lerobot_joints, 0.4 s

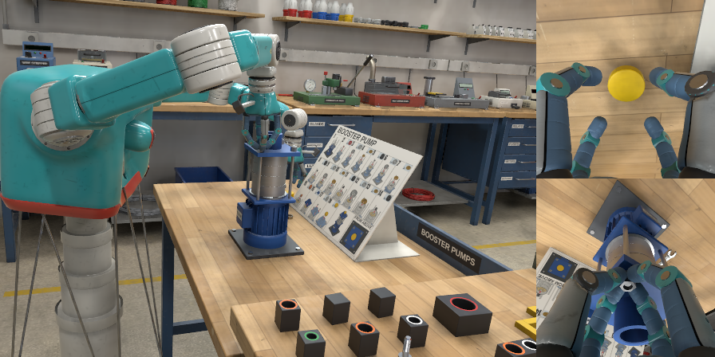R joints 109 50 -77 103 110 -84 -23, 433 -87 271, 6 12 -99, -15 98 11, 8, tips 0 -8 123, 11 0 122, 0 13 123, -10 0 123. L joints 79 61 -83 76 -85 75 -1, 552 360 54, 0 0 -100, 86 -52 0, 60, tips 0 37 123, 37 0 123, 0 -36 123, -36 0 123. Torso joints 348. Base. Camera 387 -1174 498, 6 96 -27, 100 -4 7
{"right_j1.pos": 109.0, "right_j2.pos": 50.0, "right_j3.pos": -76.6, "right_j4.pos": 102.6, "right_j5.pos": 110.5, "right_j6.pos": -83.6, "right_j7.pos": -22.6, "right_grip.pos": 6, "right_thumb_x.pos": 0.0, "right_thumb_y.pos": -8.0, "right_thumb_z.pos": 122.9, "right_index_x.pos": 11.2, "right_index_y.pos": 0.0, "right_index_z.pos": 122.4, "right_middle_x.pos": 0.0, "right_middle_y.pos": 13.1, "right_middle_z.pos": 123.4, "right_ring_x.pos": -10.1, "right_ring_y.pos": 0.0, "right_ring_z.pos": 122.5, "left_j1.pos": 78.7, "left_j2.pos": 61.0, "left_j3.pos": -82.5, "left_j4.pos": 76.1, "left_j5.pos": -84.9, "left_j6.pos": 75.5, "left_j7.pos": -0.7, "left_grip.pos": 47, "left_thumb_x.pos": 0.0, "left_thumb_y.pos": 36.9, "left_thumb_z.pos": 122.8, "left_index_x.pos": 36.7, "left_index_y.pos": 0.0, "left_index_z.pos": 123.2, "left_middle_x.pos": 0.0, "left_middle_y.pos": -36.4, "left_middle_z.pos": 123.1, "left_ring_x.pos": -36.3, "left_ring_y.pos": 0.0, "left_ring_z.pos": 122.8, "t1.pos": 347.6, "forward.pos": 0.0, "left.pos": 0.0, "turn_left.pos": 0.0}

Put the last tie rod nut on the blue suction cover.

{"right_j1.pos": 113.0, "right_j2.pos": 50.9, "right_j3.pos": -82.2, "right_j4.pos": 103.1, "right_j5.pos": 113.3, "right_j6.pos": -79.6, "right_j7.pos": 27.6, "right_grip.pos": 0, "right_thumb_x.pos": 0.0, "right_thumb_y.pos": 3.5, "right_thumb_z.pos": 116.2, "right_index_x.pos": -7.9, "right_index_y.pos": 4.0, "right_index_z.pos": 111.2, "right_middle_x.pos": 1.0, "right_middle_y.pos": -9.8, "right_middle_z.pos": 108.5, "right_ring_x.pos": 7.6, "right_ring_y.pos": 4.0, "right_ring_z.pos": 111.6, "left_j1.pos": 78.7, "left_j2.pos": 60.9, "left_j3.pos": -82.5, "left_j4.pos": 75.9, "left_j5.pos": -84.9, "left_j6.pos": 75.4, "left_j7.pos": -0.7, "left_grip.pos": 47, "left_thumb_x.pos": 0.0, "left_thumb_y.pos": 36.3, "left_thumb_z.pos": 122.8, "left_index_x.pos": 36.6, "left_index_y.pos": 0.0, "left_index_z.pos": 123.1, "left_middle_x.pos": 0.0, "left_middle_y.pos": -36.5, "left_middle_z.pos": 123.0, "left_ring_x.pos": -36.4, "left_ring_y.pos": 0.0, "left_ring_z.pos": 122.7, "t1.pos": 348.4, "forward.pos": 0.0, "left.pos": 0.0, "turn_left.pos": 0.0}
